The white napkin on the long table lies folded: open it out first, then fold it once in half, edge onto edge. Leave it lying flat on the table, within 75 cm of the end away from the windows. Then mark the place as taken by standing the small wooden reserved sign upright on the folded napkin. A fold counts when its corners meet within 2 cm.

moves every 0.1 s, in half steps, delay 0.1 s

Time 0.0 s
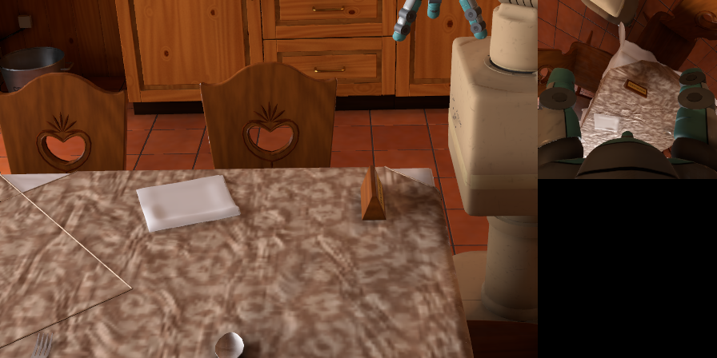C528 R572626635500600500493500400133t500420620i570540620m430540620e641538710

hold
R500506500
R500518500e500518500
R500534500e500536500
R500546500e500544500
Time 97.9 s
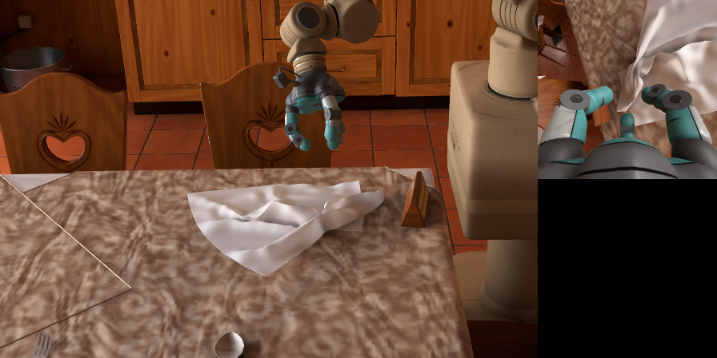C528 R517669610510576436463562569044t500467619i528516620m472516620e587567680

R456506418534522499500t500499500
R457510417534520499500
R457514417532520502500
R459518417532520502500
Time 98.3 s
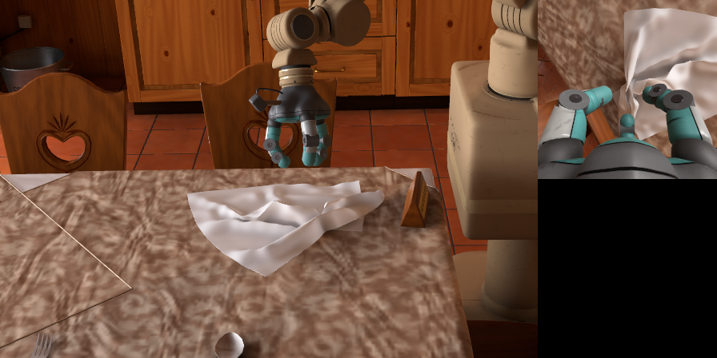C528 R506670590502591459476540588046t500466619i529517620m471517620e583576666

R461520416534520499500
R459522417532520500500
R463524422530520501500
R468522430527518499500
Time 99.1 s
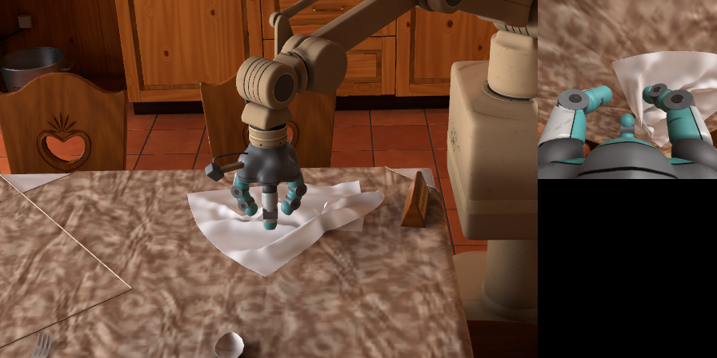C528 R493677563496600496498504600047t500466619i529517620m471517620e572610642

hold
hold
R496520489498504501500
R490542478496508501500
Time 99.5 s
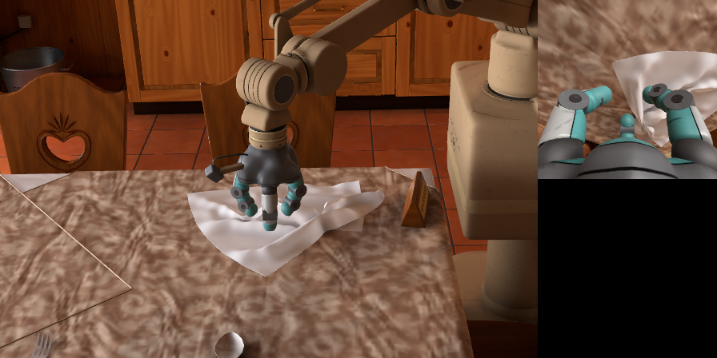C528 R493678563496600496499504600047t500466619i529517620m471517620e572613641

R489562472494510502500
R490570478494512502500
R494562487494510502500
R496546495496506501500
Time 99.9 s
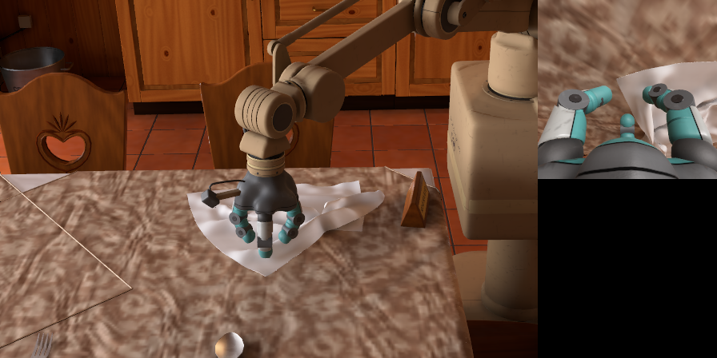C528 R491689558495600494506507600047t500466619i529517620m471517620e570622639

R500528500498504501500
R500518500
R500512500
R500510500t500502500i498499500m502499500
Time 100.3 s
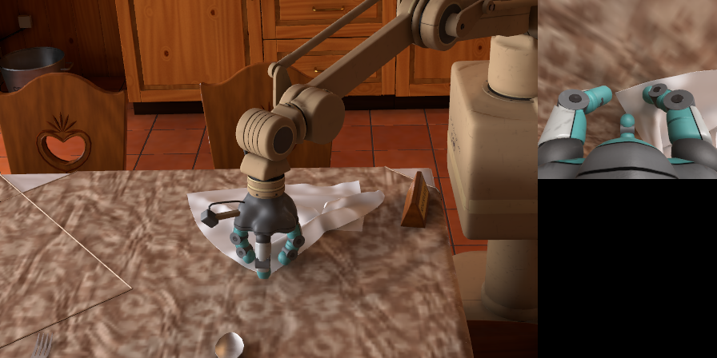C528 R491697558494600492509508599046t500466619i529517620m471517619e570626638

R500514500i497498499m502499500
R497514499t500506497i492495496m507496497
R497516499t500502500i498499500m497502502
R497516499t500504501i498499501
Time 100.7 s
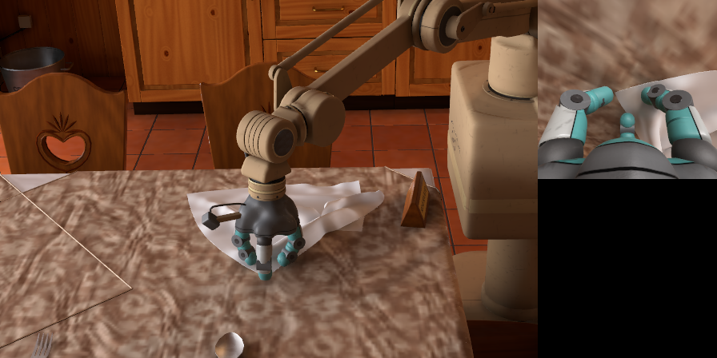C528 R491698558495600492509508599039t500469619i526515619m475514617e569627638

hold
Rt500504500i503502502
Rt500502499i500500501m497502503
Rt500511494i490494494m508495496
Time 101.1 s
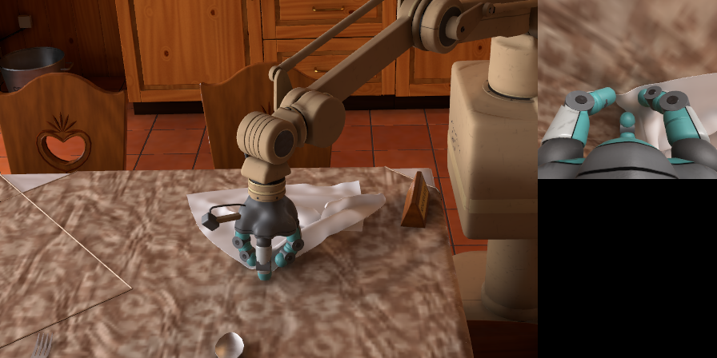C528 R491698558494600492509508599034t500472620i523513618m477513616e569627638

Rt500518488i481489485m517490488
Rt500519487i478487481m520489484
R500506500t500512491i485491486m514492488
Rt500506497i492495494m507496495
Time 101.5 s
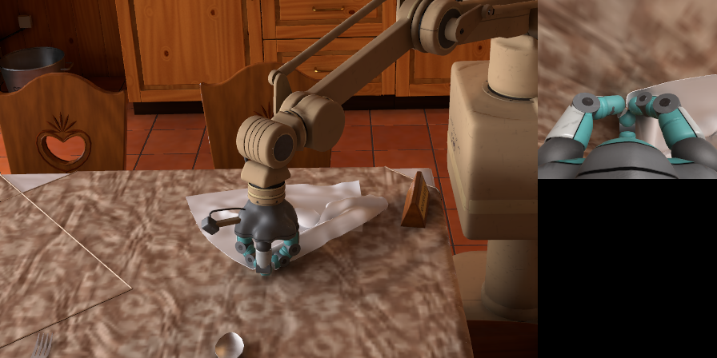C528 R491700557494600492509508599003t500488610i509505608m490506608e569627638

Rt500505498i492496495
Rt500506497m507496494
Rt500507496i491495493m508495493
Rt500508495i491495491
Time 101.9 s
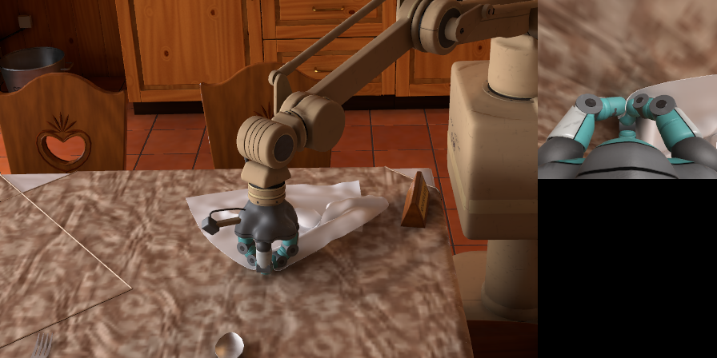C528 R491700558494600492509509599001t500488612i508505610m491505610e569627638

Ri490494491m509495492
Rt500509494m509495491
Ri489494490
Rm510494490
Rt500510493
Ri489493489
R500502500i488493488
R497488503496500501500m511494489
R491468505491502503500
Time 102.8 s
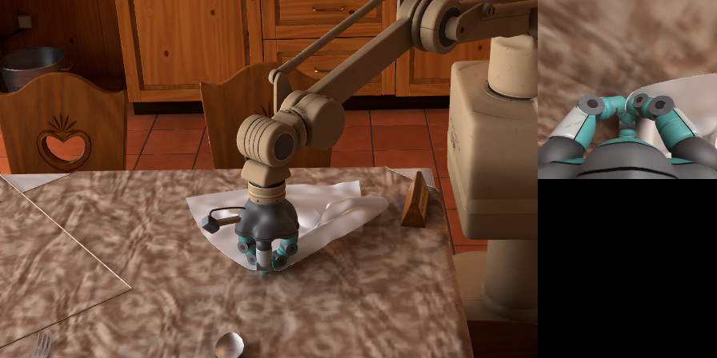C528 R491699557494599492509509599001t500488613i508505611m491505611e570625638

R484448510485504507500t500511491m511494488
R479436511484504508500
R469430515482504508500
R461428517480504509500
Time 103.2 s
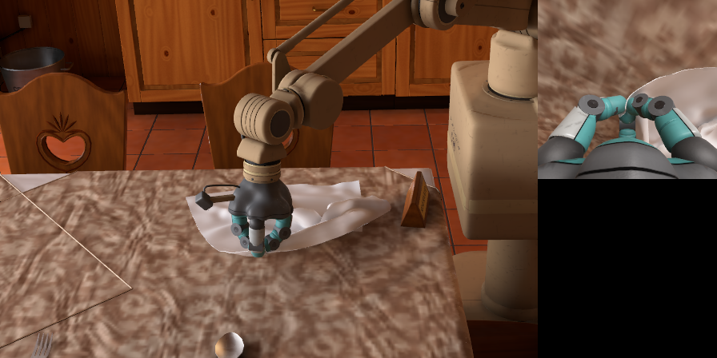C528 R488690559490598483510518598001t500488614i508505612m491505612e570615642

R454430520478506510500
R450436521478506510500
R443442525479506511500i487493486m511493487
R440448529479504511500
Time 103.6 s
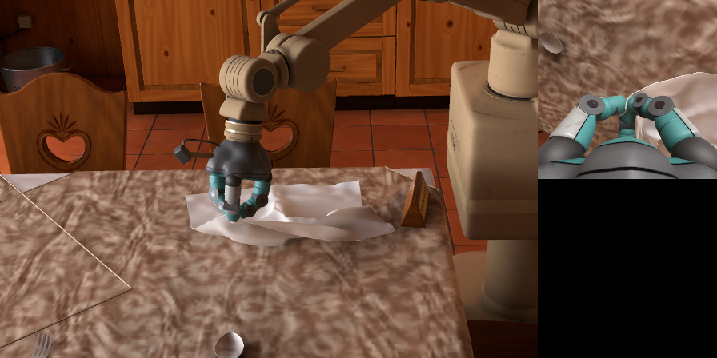C528 R476674563482593467513536593001t500488614i508505612m491505612e569604650

R437456534480504509500t500512491
R438464536480504509500
R444476536482504508500
R455484534484504508500t500512490m512493487
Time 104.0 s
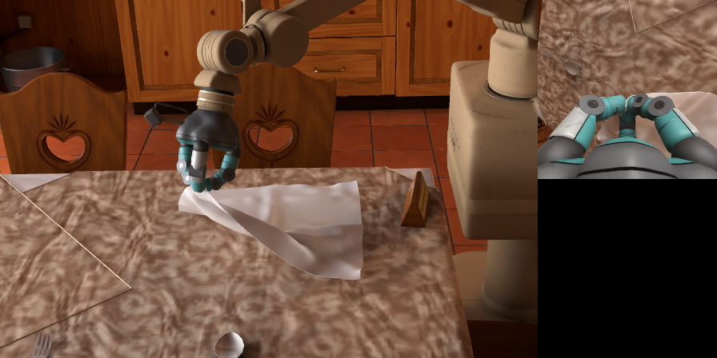C528 R464666569476586456513548587000t500488614i508505612m491505612e566602655

R473492522i487492485
R492496507
hold
hold
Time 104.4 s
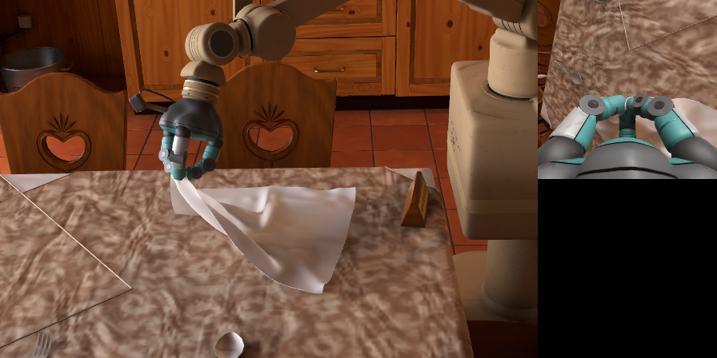C528 R458663574473582450512555583000t500488614i508505612m491505612e564602658

hold
hold
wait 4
R500500519497496499500
R498502539494492496500
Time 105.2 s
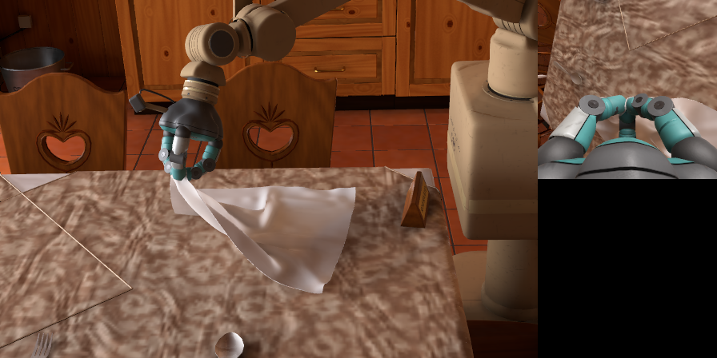C528 R458664574473582450512555583000t500488614i508505612m491505612e564602658

R498504556491486492500
R498510564488484489500
R498514568488482489500
R497520573488482489500
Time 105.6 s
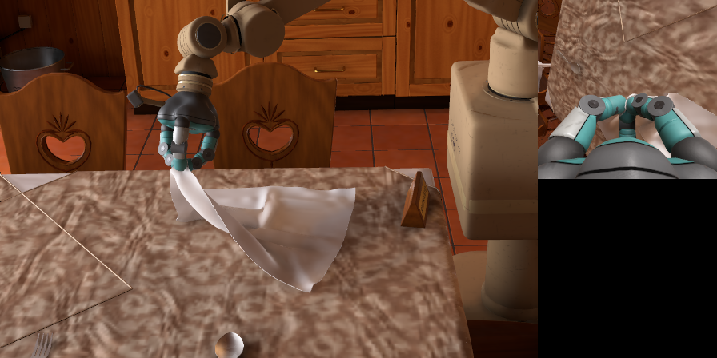C528 R457665586483580442508560580000t500488614i508505612m491505612e562599664

R498526570489482487500
R498532568489480487500
R499538566487480487500
R499542561487482487500
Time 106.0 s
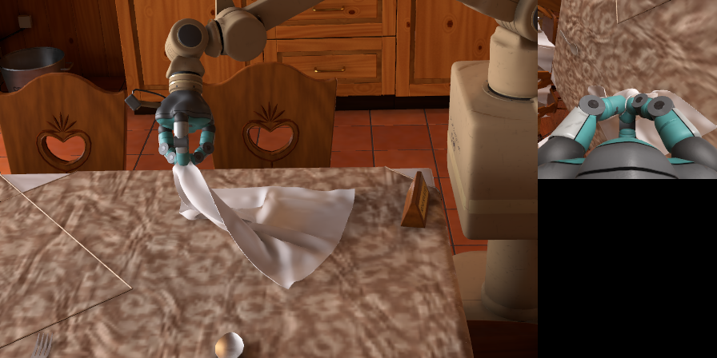C528 R457671601498575434502566575000t500488614i508505612m491505612e557602672

R499544555490482489500
R499548549490482491500
R499544540490486491500
R500534532493488492500
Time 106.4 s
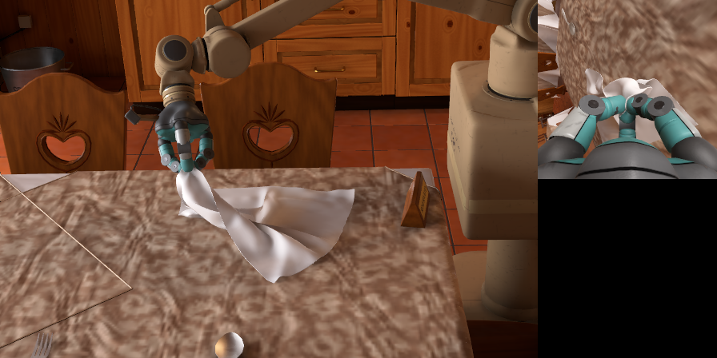C528 R456681612512569429498572569000t500488614i508505612m491505612e550612678

R501518516
R500506506499498498500
hold
hold
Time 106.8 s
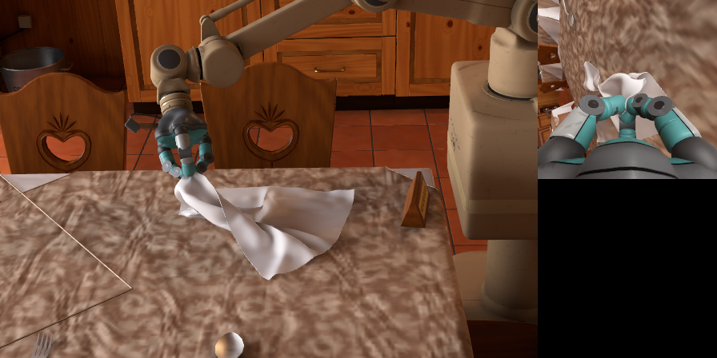C528 R456685615517567428498574568000t500488614i508505612m491505612e548619680

hold
R501482485501506504500
R500462468501512510500
R497448453503516514500
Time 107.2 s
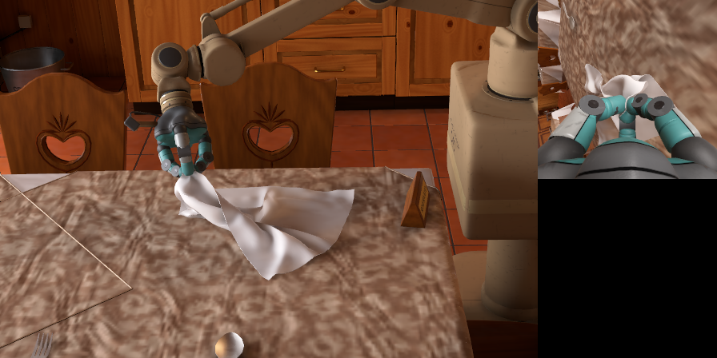C528 R456681612512568428498573568000t500488614i508505612m491505612e549614679

R494444443503518514500
R490444432503522516500
R487448424504524518500
R485460418504524518500
